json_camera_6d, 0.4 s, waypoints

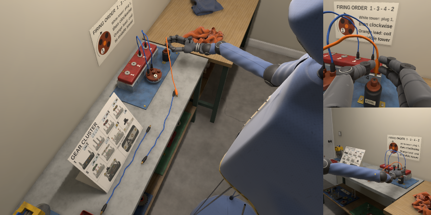R 46 -432 1824, -97 -20 14, 24 -81 53, 6, tips 0 -15 176, 15 12 177, -15 14 178. Base. Camera 2148, -1 -60 -80
{"arm": {"position": [0.046, -0.432, 1.824], "rotation": [-0.010, -0.548, -0.836, 0.241, -0.813, 0.530], "gripper": 0.006, "thumb": [0.000, -0.015, 0.176], "index": [0.015, 0.012, 0.177], "middle": [-0.015, 0.014, 0.178]}, "base": [0.000, 0.000, 0.000]}

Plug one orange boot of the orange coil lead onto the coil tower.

{"arm": {"position": [0.045, -0.431, 1.824], "rotation": [-0.006, -0.547, -0.837, 0.246, -0.812, 0.529], "gripper": 0.000, "thumb": [0.000, 0.009, 0.164], "index": [0.015, -0.006, 0.169], "middle": [-0.015, -0.006, 0.169]}, "base": [0.000, 0.000, 0.001]}
